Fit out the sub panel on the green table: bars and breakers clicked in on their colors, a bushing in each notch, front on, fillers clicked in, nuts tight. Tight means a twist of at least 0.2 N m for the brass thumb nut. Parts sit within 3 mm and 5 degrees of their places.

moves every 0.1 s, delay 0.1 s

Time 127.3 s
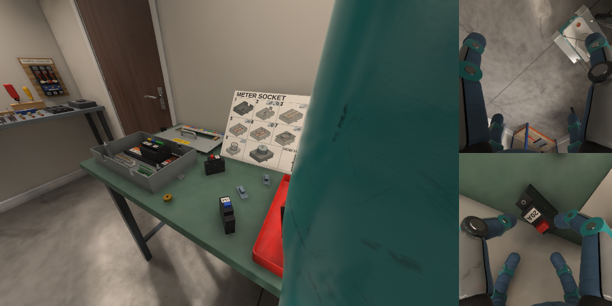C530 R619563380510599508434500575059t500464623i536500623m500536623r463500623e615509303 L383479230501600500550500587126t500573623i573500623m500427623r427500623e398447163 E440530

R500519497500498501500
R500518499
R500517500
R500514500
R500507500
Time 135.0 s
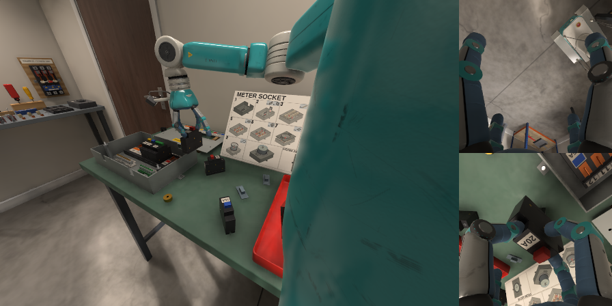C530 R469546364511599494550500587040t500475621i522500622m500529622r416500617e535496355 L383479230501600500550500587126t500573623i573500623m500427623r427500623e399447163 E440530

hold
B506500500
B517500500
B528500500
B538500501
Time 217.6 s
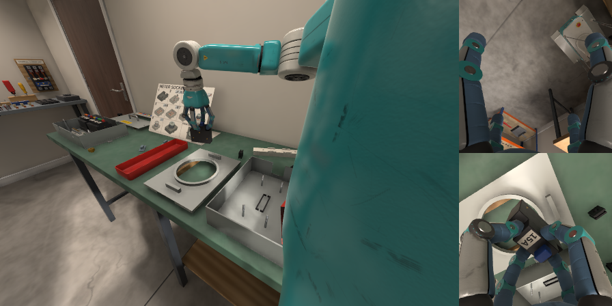C530 R471547380501599512600500495040t500474621i516500621m500528622r485500622e539494356 L383480230501600500550500587126t500573623i573500623m500427623r427500623e399447163 E440530

R466497501501448500500e474499497
R467497502501449500500
R469498501501451501500
R476498501500462501500
R484498500500475500500
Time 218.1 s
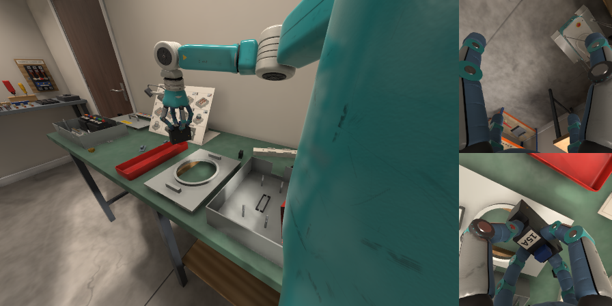C530 R453547381491599508565500576040t500474621i516500621m500528622r485500622e525493354 L383480230501600500550500587126t500573623i573500623m500427623r427500623e399447163 E440530

R492497500501487500500
hold
R502498500
hold
hold
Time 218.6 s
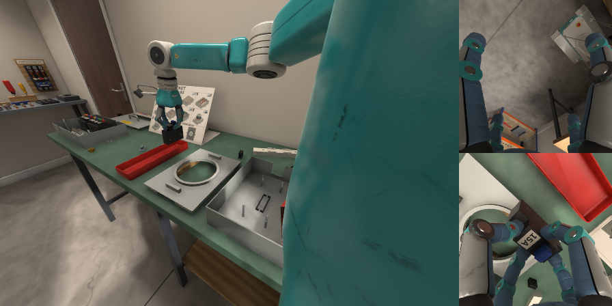C530 R449547381490599507551500586040t500474621i516500621m500528622r485500622e523493353 L383480230501600500550500587126t500573623i573500623m500427623r427500623e398447163 E440530

hold
Ri474501480m500451453r527501480
Ri508500500r495500498
Ri526500506r489500498
Ri526500505r489500498
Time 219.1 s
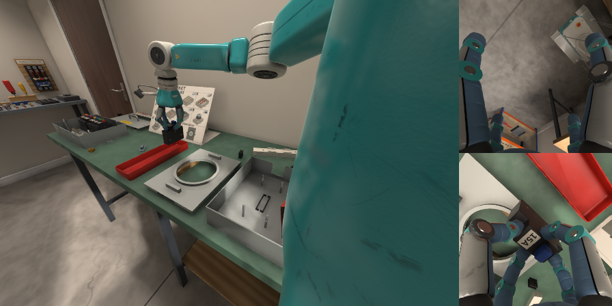C530 R449547381490599507551500586040t500474621i518500621m500528622r483500621e523493353 L383480230501600500550500587126t500573623i573500623m500427623r427500623e398447163 E440530

Ri527500504r489500500
Ri528500499r499500502
Ri528500497r504500502
Ri528500494r507500501
Ri527500491
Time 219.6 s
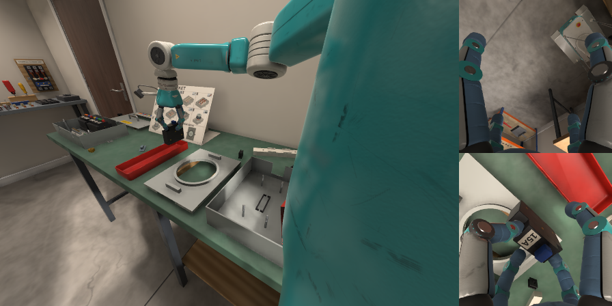C530 R449547381490599507551500586040t500474621i560500626m500528622r476500622e523493353 L383480230501600500550500587126t500573623i573500623m500427623r427500623e398447163 E440530

Ri526500488
Ri523500487
hold
hold
B503500501
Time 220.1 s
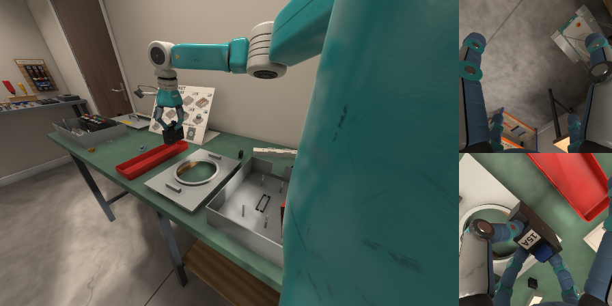C530 R449547381490599507551500586040t500474621i592500611m500528622r480500622e523493353 L383480230501600500550500587126t500573623i573500623m500427623r427500623e398447163 E440530

B510500501
B519500500
R499500501 L498500502 B526500500
B533500499
B540500498
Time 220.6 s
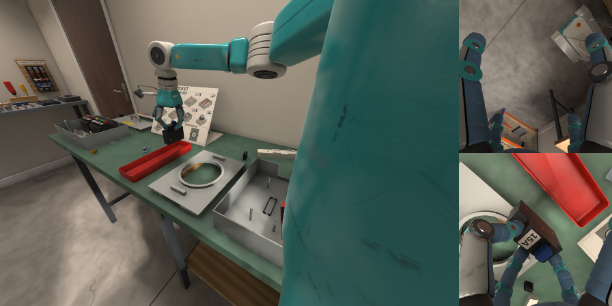C530 R450547381490599507551500586040t500474621i594500610m500528622r480500622e522493354 L383480230501600500550500587126t500573623i573500623m500427623r427500623e397447164 E440530

B547500497
B553500497
B558500496
B563499495
B566499495
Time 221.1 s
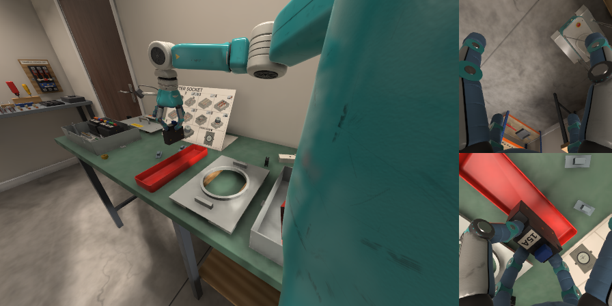C530 R450547381490599507551500586040t500474621i594500610m500528622r480500622e523493354 L383480230501600500550500587126t500573623i573500623m500427623r427500623e398447163 E440530

B569499497
B571499498
B572499498
B573499499
B572499500
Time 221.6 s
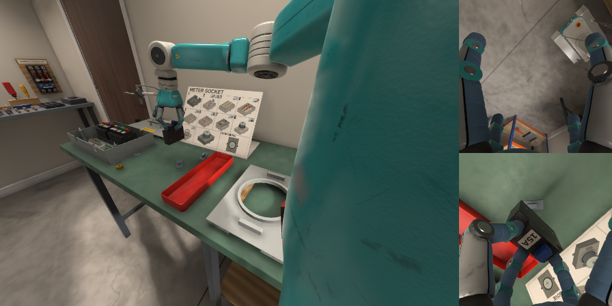C530 R450547381490599507551499586040t500474621i594500610m500528622r480500622e521493355 L383480230501600500550500587126t500573623i573500623m500427623r427500623e395447165 E440530

B570499501
B567499501
B564499501
B560499501
B555499501
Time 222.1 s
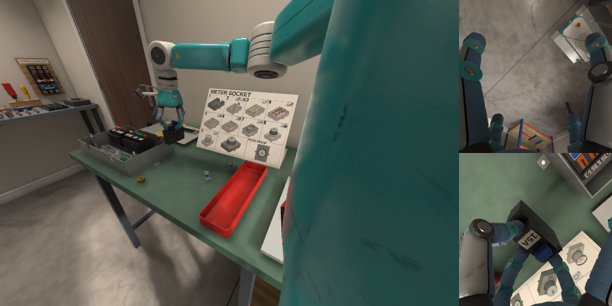C530 R450547381490599507551499586040t500474621i594500610m500528622r480500622e521493355 L383480230501600500550500587126t500573623i573500623m500427623r427500623e396447164 E440530

B550499501
B543499502
B536499502
B529499502
B522499503
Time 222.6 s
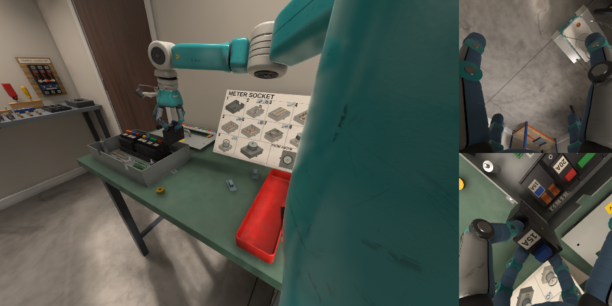C530 R450547381490599507551500586040t500474621i594500610m500528622r480500622e523493354 L383480230501600500550500587126t500573623i573500623m500427623r427500623e398447163 E440530

B514499503
B507499503
hold
hold
hold
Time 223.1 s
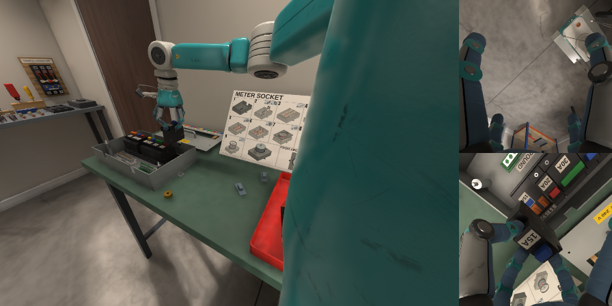C530 R450547381490599507551500586040t500474621i594500610m500528622r480500622e524493353 L383480230501600500550500587126t500573623i573500623m500427623r427500623e399447163 E440530

hold
hold
R495508498501498500500 B500500500
R492519496501497499500
R494530497
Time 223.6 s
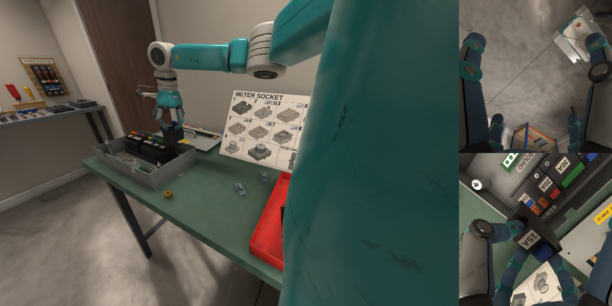C530 R448550381490599507550499587040t500474621i594500610m500528622r480500622e521495352 L383480230501600500550500587126t500573623i573500623m500427623r427500623e398447163 E440530

R498536499
R501532499
R501523499
R501511499
hold
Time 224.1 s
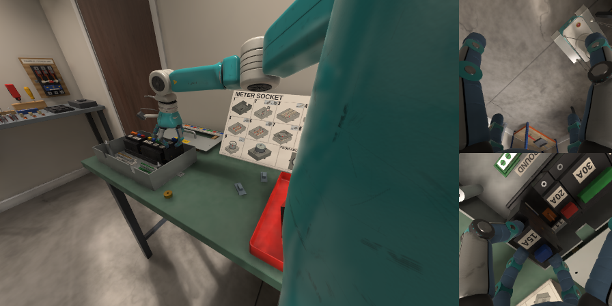C530 R447565380491599507549498587040t500474621i594500610m500528622r480500622e518500349 L383480230501600500550500587126t500573623i573500623m500427623r427500623e398447163 E440530

R500498500
hold
hold
R501502499500500499500
R500506498499500498500
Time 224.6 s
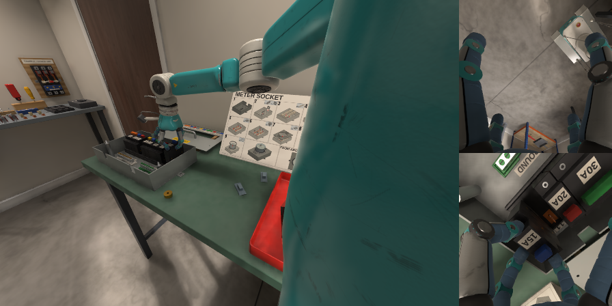C530 R447566380491599507549498587040t500474621i594500610m500528622r480500622e517501349 L383480230501600500550500587126t500573623i573500623m500427623r427500623e399447163 E440530

R500509498499500498500
R500510499
R501510500
R502510500
R502512499
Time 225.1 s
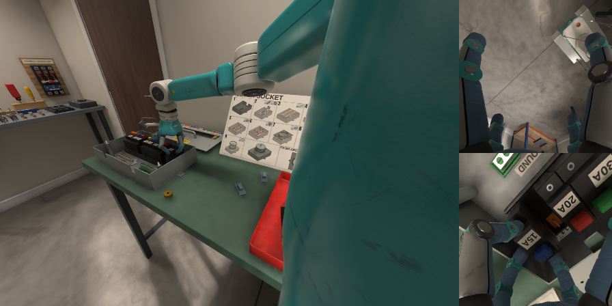C530 R447571380493600506549498587040t500475621i594500610m500528622r480500622e514502347 L383480230501600500550500587126t500573623i573500623m500427623r427500623e398447163 E440530

R502516499
hold
hold
R502509501
R502502501
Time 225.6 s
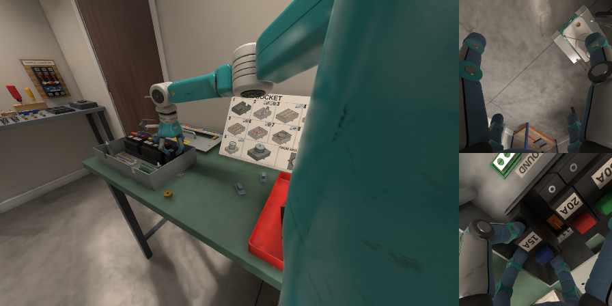C530 R446572380492599507549498587040t500476620i594500610m500530621r480500622e514503347 L383480230501600500550500587126t500573623i573500623m500427623r427500623e398447164 E440530

R502498501500500499500
R502494501
R502494501
hold
hold
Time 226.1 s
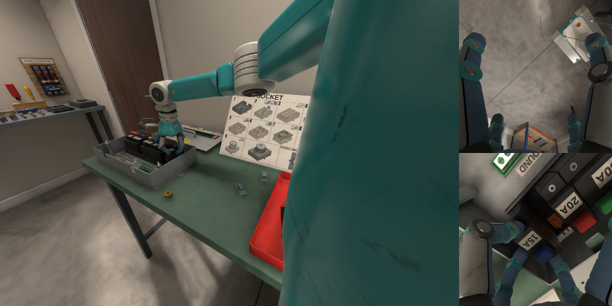C530 R447571380493600506549498587040t500476620i594500610m500529621r480500622e515502347 L383480230501600500550500587126t500573623i573500623m500427623r427500623e399447163 E440530

Rt500508496i502500499m500470484
Rt500496500m500504499
R501494500t500495500m500516499
Rt500499499m500516499
Rt500503499m500518499
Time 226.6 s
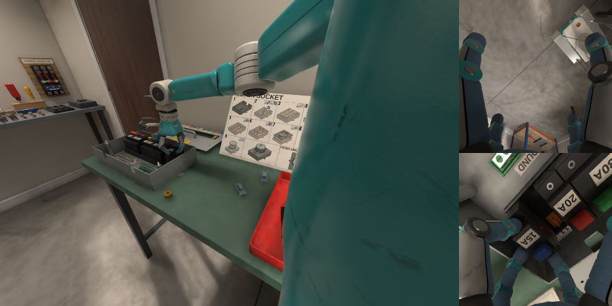C530 R447570380493600507549498587051t500471621i596500608m500535620r480500622e515502347 L383480230501600500550500587126t500573623i573500623m500427623r427500623e398447163 E440530

Rt500502501i501500499m500503501r500500501
R501500500t500500502m500496502
Rt500499503m500492502
Rt500499503i501500499
Rm500496501
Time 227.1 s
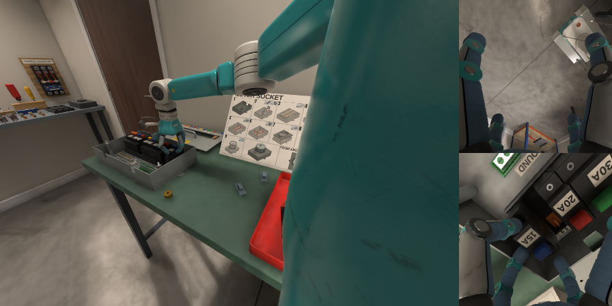C530 R447570380493600507549498587055t500471623i597500608m500540622r480500622e515502347 L383480230501600500550500587126t500573623i573500623m500427623r427500623e398447163 E440530

Rt500500499
hold
R501496499
R501486499
R505476500500502500500t500499500
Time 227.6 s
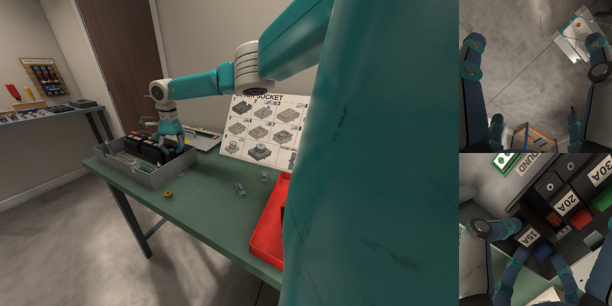C530 R447569380493600507549498587053t500471622i597500607m500537623r480500623e515502347 L383480230501600500550500587126t500573623i573500623m500427623r427500623e399447163 E440530

R519475498499514501500i501500499
R535482495497526501500t500499501e541500513
R546491493496534500500t500499501r500500501e547504510
R549496493496537500500
R550498493496538499500
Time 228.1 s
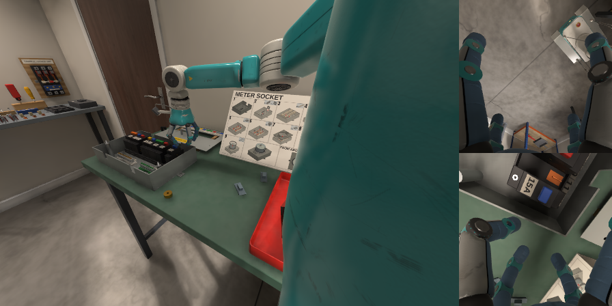C530 R465561378495600505583501556054t500469623i598500607m500537623r480500623e536500354 L383480230501600500550500587126t500573623i573500623m500427623r427500623e398447163 E440530

R550499493496537499500
R548499493496537499500
R546499493496535498500
R537499495497528498500
R525499497498519499500
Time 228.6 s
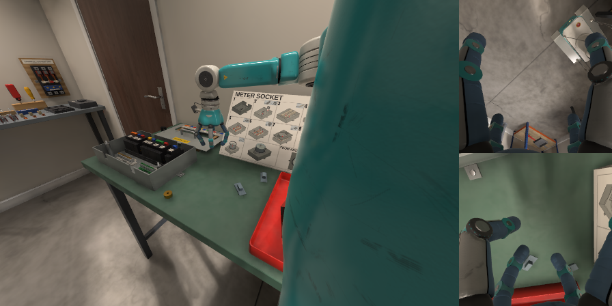C530 R489561374500600501600500496054t500469623i598500607m500537623r480500623e558497354 L383480230501600500550500587126t500573623i573500623m500427623r427500623e398447163 E440530

R512499498499510499500
R504499499
hold
hold
hold
B497500500
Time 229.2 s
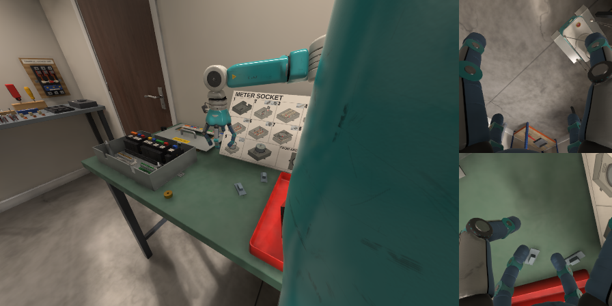C530 R492561374501600500599499487054t500469623i598500607m500537623r480500623e561496354 L383480230501600500550500587126t500573623i573500623m500427623r427500623e398447163 E440530

B492500500
B486500500
R503498499500500501500 B479500500
B473500500
R502498499 B468500499
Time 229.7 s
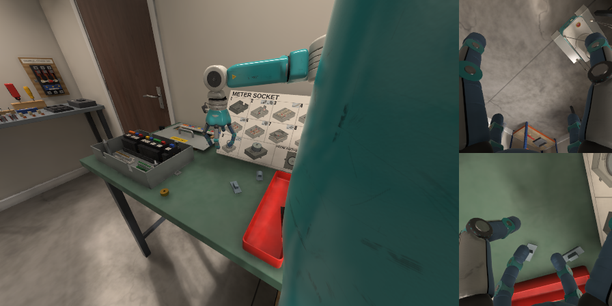C530 R492561374500600500599500487054t500469623i598500607m500537623r480500623e563496353 L383480230501600500550500587126t500573623i573500623m500427623r427500623e400447162 E440530

B463500499
B457500499
B452500499
B447500499
B443500499
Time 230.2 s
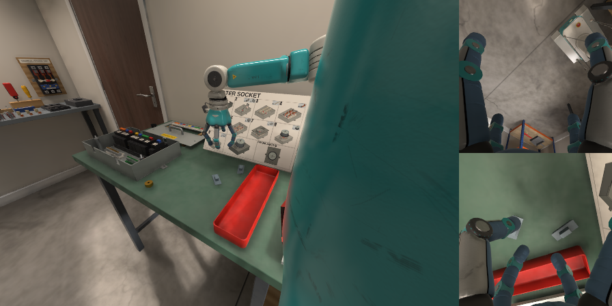C530 R492561374500600500599500487054t500469623i598500607m500537623r480500623e564496352 L383480230501600500550500587126t500573623i573500623m500427623r427500623e401447161 E440530

B439500499
B436500499
B433500499
B430501498
B429501498
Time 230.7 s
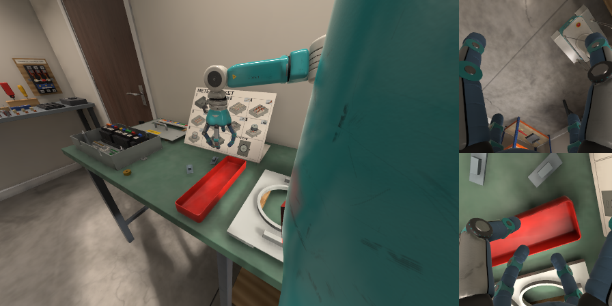C530 R492561374500600500599500487054t500469623i598500607m500537623r480500623e565496352 L383480230501600500550500587126t500573623i573500623m500427623r427500623e402447161 E440530

B427500500
B426500501
B426500500
B426500500
B426500500
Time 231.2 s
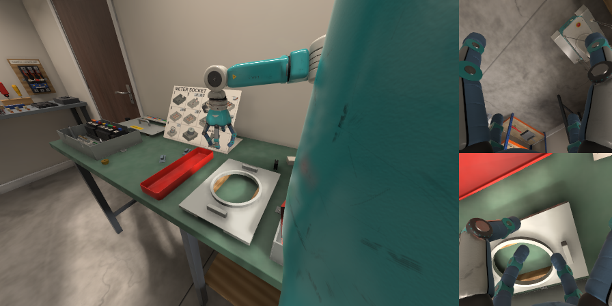C530 R492561374500600500599500487054t500469623i598500607m500537623r480500623e564496352 L383480230501600500550500587126t500573623i573500623m500427623r427500623e402447161 E440530

B427500500
B429500500
B432500500
B434500500
B437500500
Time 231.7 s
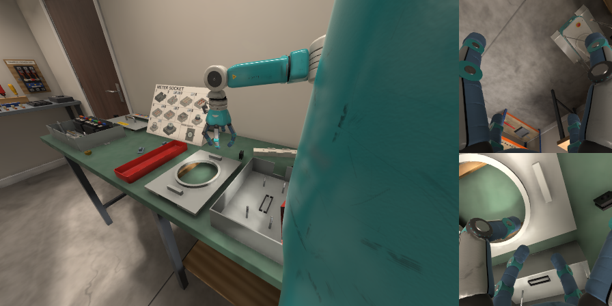C530 R492561374500600500599500487054t500469623i598500607m500537623r480500623e561496354 L383480230501600500550500587126t500573623i573500623m500427623r427500623e398447163 E440530

B440500500
B445500500
B450500500
B454500499
B458500499
